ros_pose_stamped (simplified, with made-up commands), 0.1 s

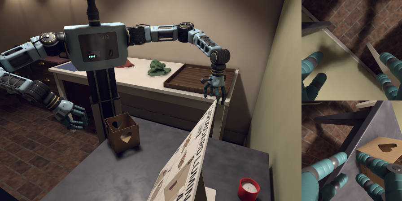R 417 -160 101, 8 60 -80, 10 79 60, 12, tips 19 -14 131, 19 14 131, -19 14 131, -19 -14 131. L 488 491 111, -1 0 -100, -100 7 1, 80, tips 18 48 131, 19 -48 131, -19 -48 131, -19 48 131. Base. Camera 1159 -111 567, -82 31 -47, 37 93 -3
right_pose: {position: {x: 0.4168, y: -0.1596, z: 0.1011}, orientation: {x: 0.059, y: 0.946, z: 0.318, w: 0.020}}
right_gripper: {position: 0.0118}
right_thumb: {thumb_x: 0.0189, thumb_y: -0.0142, thumb_z: 0.1314}
right_index: {index_x: 0.0186, index_y: 0.0139, index_z: 0.1309}
right_middle: {middle_x: -0.0186, middle_y: 0.0137, middle_z: 0.1312}
right_ring: {ring_x: -0.0186, ring_y: -0.0144, ring_z: 0.1315}
left_pose: {position: {x: 0.4879, y: 0.4911, z: 0.1115}, orientation: {x: 0.681, y: -0.732, z: -0.002, w: 0.002}}
left_gripper: {position: 0.0795}
left_thumb: {thumb_x: 0.0183, thumb_y: 0.0478, thumb_z: 0.1311}
left_index: {index_x: 0.0186, index_y: -0.0480, index_z: 0.1310}
left_middle: {middle_x: -0.0186, middle_y: -0.0477, middle_z: 0.1310}
left_ring: {ring_x: -0.0186, ring_y: 0.0478, ring_z: 0.1309}
base: {forward: 0.0000, left: 0.0000, turn_left: 0.000}

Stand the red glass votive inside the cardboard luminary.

right_pose: {position: {x: 0.4168, y: -0.1593, z: 0.1007}, orientation: {x: 0.059, y: 0.946, z: 0.318, w: 0.020}}
right_thumb: {thumb_x: 0.0189, thumb_y: -0.0145, thumb_z: 0.1314}
right_index: {index_x: 0.0186, index_y: 0.0146, index_z: 0.1314}
right_middle: {middle_x: -0.0186, middle_y: 0.0141, middle_z: 0.1313}
right_ring: {ring_x: -0.0186, ring_y: -0.0146, ring_z: 0.1314}
left_pose: {position: {x: 0.4883, y: 0.4917, z: 0.1109}, orientation: {x: 0.681, y: -0.732, z: -0.002, w: 0.003}}
left_gripper: {position: 0.0792}
left_thumb: {thumb_x: 0.0183, thumb_y: 0.0483, thumb_z: 0.1305}
left_index: {index_x: 0.0186, index_y: -0.0479, index_z: 0.1307}
left_middle: {middle_x: -0.0186, middle_y: -0.0485, middle_z: 0.1308}
left_ring: {ring_x: -0.0186, ring_y: 0.0482, ring_z: 0.1309}
base: {forward: 0.0039, left: 0.0425, turn_left: -0.090}
